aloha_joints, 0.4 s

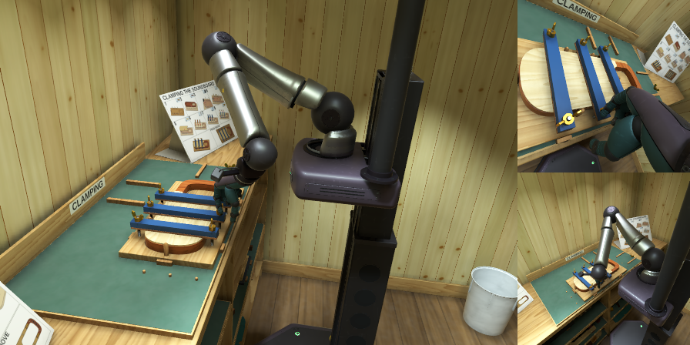R joints 6 67 66 134 -96 93 168, 316 147 107, 0 -1 -100, 72 -69 0, 26, tips 15 17 124, 17 73 125, 7 43 75, -10 40 66, -21 39 60. Torso joints 832. Base. Camera 125 1067 647, 11 -91 -41, -99 -14 5
[0.104, 1.164, 1.145, 2.330, -1.684, 1.625, 2.927, 0.27, 0.015, 0.017, 0.124, 0.017, 0.073, 0.125, 0.007, 0.043, 0.075, -0.010, 0.040, 0.066, -0.021, 0.039, 0.060, 0.832, 0.000, 0.000, 0.000]

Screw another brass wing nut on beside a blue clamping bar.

[0.103, 1.155, 1.155, 2.346, -1.676, 1.629, 2.937, 0.37, 0.015, 0.019, 0.124, 0.016, 0.090, 0.125, 0.007, 0.043, 0.075, -0.010, 0.041, 0.065, -0.021, 0.039, 0.060, 0.832, 0.000, 0.000, 0.000]
